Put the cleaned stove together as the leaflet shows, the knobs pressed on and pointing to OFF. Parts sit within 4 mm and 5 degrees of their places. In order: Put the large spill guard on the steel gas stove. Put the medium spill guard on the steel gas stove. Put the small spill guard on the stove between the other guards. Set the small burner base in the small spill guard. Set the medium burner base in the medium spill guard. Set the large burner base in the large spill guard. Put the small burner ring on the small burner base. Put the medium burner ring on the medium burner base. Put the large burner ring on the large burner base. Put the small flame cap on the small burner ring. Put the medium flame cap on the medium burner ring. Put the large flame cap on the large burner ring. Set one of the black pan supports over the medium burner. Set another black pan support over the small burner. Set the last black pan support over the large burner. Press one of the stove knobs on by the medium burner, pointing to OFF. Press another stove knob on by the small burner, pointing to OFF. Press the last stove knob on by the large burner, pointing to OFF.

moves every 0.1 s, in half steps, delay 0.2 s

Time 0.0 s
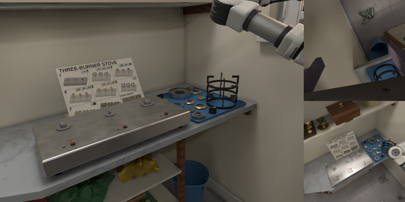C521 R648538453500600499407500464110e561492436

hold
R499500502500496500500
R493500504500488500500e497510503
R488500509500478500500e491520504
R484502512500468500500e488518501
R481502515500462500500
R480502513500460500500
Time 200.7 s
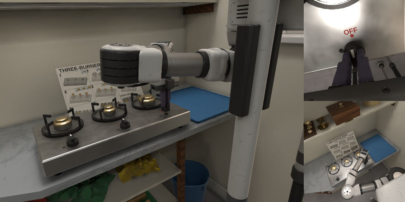C521 R511584454501600501585499552011e481522369

hold
R502502500500498500500
R502504500
R502508500500498498500
R502510500
R502512500
R500512500
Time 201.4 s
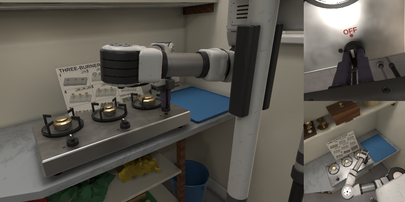C521 R511585454501600500585499553011e480523369

R500512500
R500512500
R500512500
R500512500
R500516500
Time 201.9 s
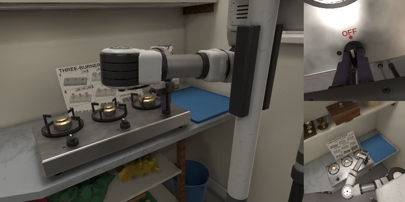C521 R511588454502600501585498553011e480524369

R500520500
R500524500
R500502500
hold
hold
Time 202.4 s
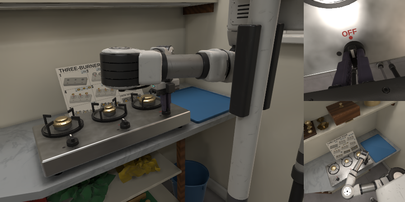C521 R511588454501600501585499553011e480524369

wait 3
R500498500
R500496500
R500494500
hold
hold
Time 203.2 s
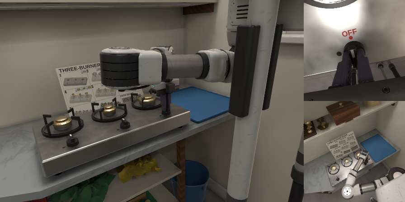C521 R511588454501600501585498553011e480524369

hold
hold
R500500500
hold
hold
hold
R500500500500500500513
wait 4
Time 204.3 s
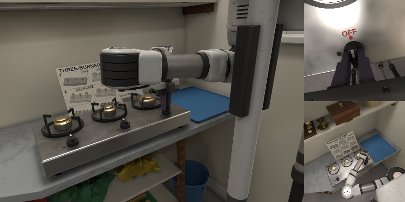C521 R511588454501600501585498553024e480524369

hold
R500478500
R500456500498500500536
R498430500
R500416500
R500408500
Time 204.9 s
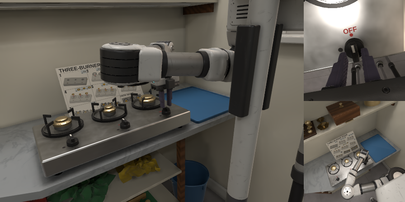C521 R511581454501600500585499553024e481519369

R500412500
R500430500
R500450500
R500474500
hold
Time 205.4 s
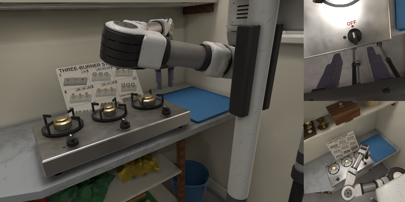C521 R511563454501600500585499553051e483511369

hold
hold
hold
hold
hold
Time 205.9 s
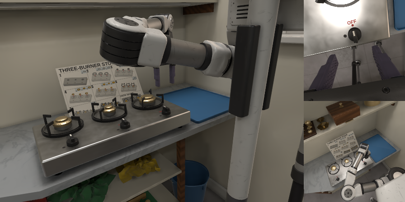C521 R511561454501600500585499553060e483509369

hold
hold
hold
hold
hold
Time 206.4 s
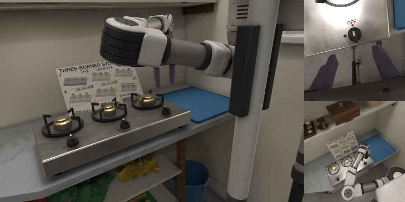C521 R511561454501600500585499553060e483509369

done
